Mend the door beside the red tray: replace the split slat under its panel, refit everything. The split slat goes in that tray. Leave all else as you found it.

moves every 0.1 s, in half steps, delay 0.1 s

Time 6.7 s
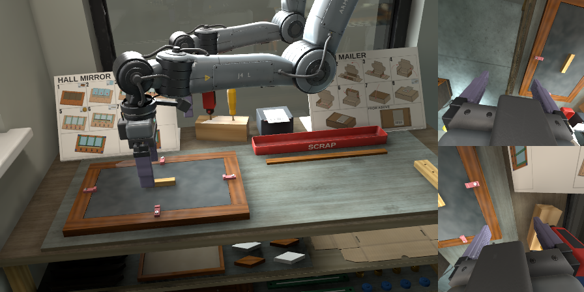C528 R465626552500600500492500600094e551569580 L455609426500600500492500600094e541564451

hold
E491500
E469500
E438500
E405500
E378500
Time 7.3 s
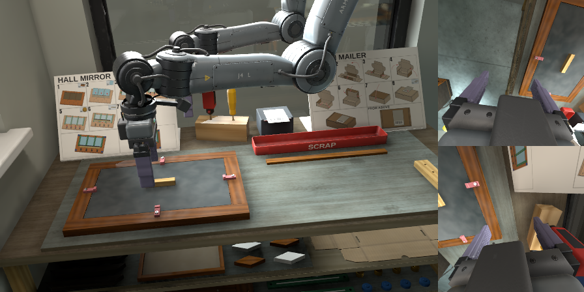C528 R465626552500600500492500600094e551569580 L455609426500600500492500600094e541564451

E362500
E358500
E367500
E388500
R500500500 E419500
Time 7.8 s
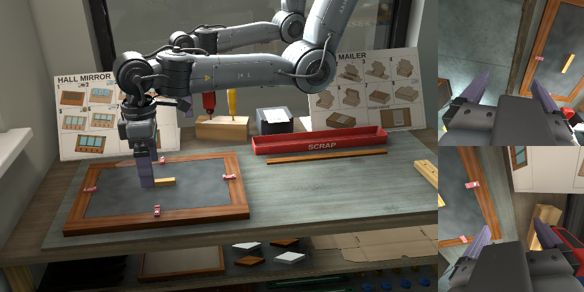C528 R465626552500600500492500600094e551569580 L455609426500600500492500600094e541564452

E453500
hold
hold
hold
hold
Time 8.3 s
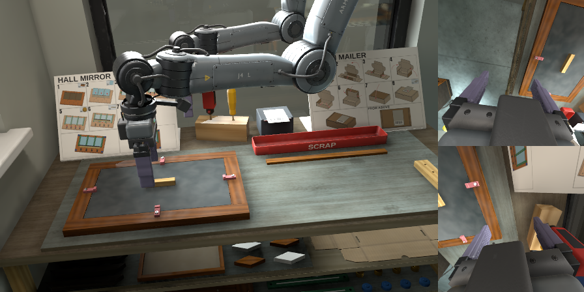C528 R465626552500600500492500600094e551569580 L455609426500600500492500600094e541564452

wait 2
B499501499
B495506492
B489514479
B483524466
B477532455
B471539445
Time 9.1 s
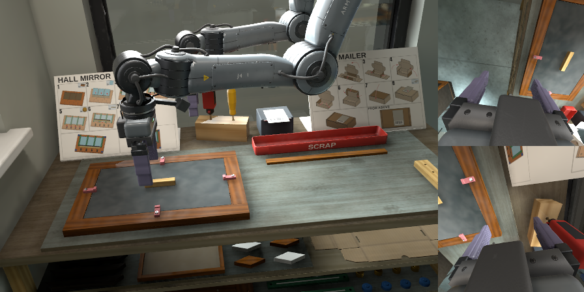C528 R473626553500600500500500600094e564569573 L454609429500600500500500600094e542564446

B467545437
B465550431
B464553427
B463554425
B463554426
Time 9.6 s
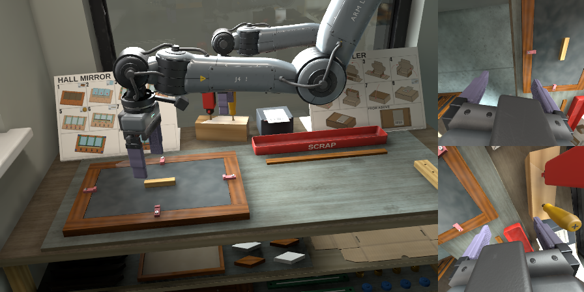C528 R503626552500600500525500597094e597569548 L453609437500600500525500597094e542564431

B465551429
B468547434
B471541442
B475534452
B480527463
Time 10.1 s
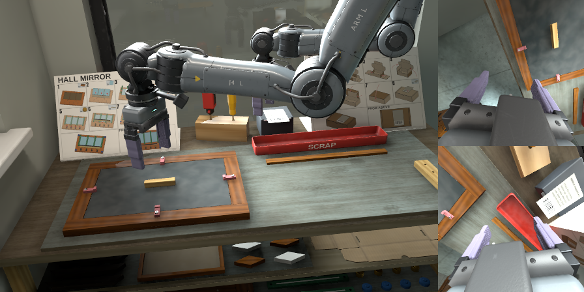C528 R531626544500600500548500587094e620569518 L454609445500600500548500588094e539564418

B487518474
B494509487
hold
hold
hold
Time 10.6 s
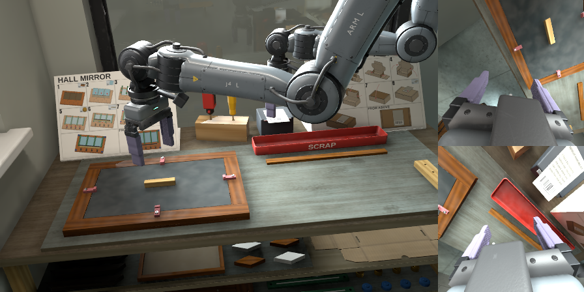C528 R538626541500600500554500584094e623569512 L454609447500600500554500584094e538564415

hold
R504502498500496500460 L503502500500496500460
R526508485500480500460 L523516501500474500460
R552518473500464500460 L547530500500452500460
R575528461500456500500 L570540501500442500500
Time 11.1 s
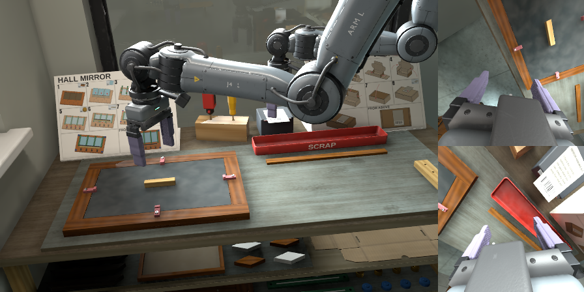C528 R541627539500600500545500589094e629570509 L457611447500600500542500591094e542565413

R580528458500456500500 L578538503500440500500
R583528454500456500473 L584528503500440500470
R579528456500454500500 L588514501500440500500
R566524464498454499500 L588498501500440500500
R549518473498458499500 L582486501500440500500
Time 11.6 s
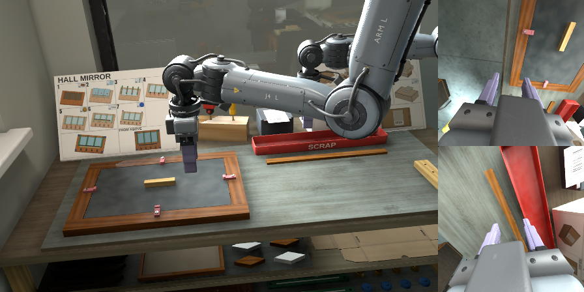C528 R563635527500600500503500600051e651568504 L480618448500600500486500599051e559569403

R524508487500474500500 L564482502501440498500
L548486501501444498500
L524492502498466499500
L507496501498488499500
hold
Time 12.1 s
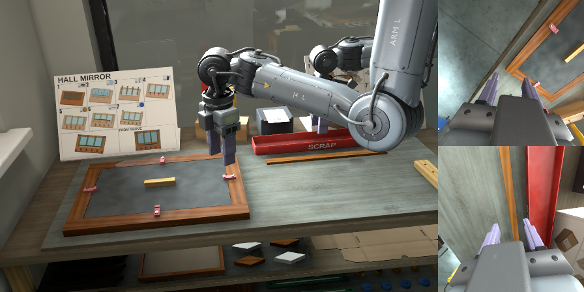C528 R568637525500600500488500599051e654568504 L493615448500600499445500583051e561569394

L500500500
hold
B502501494
B504503484
B506504472
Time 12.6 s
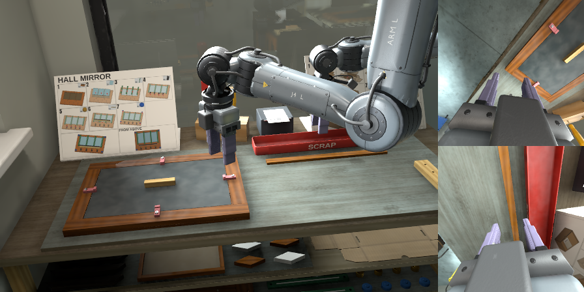C528 R568637526500600500490500599051e654568503 L492615450500600500446500584051e559569396

B508506461
B511508451
B513509443
B514510436
B515511430
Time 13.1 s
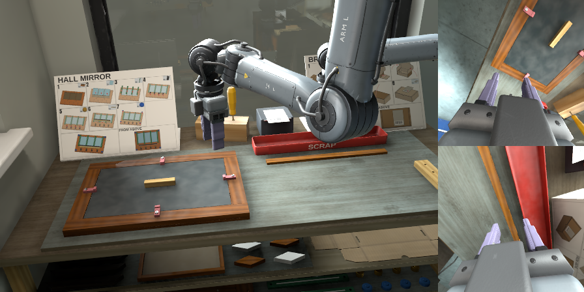C528 R576637532500600500509500600051e656568493 L487615473500600500464500593051e542569406

B516512425
B517512423
B518512423
B517511424
B516511427
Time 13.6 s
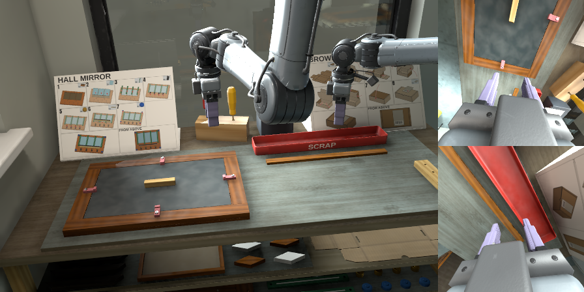C528 R589637539500600500538500593051e655568479 L487615508500600500492500600051e521569428

B515510432
B514510438
B512509446
B510507455
B508505465
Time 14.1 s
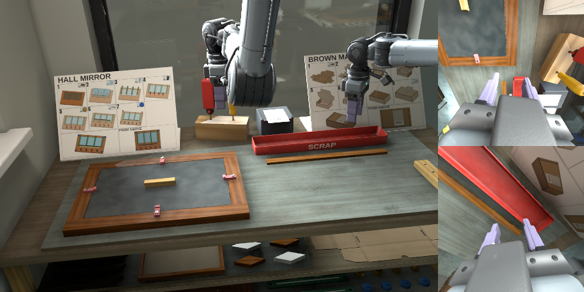C528 R601637542500600500557500582051e651568468 L494615534500600500515501599051e509569449

B505504475
B502502487
hold
hold
hold
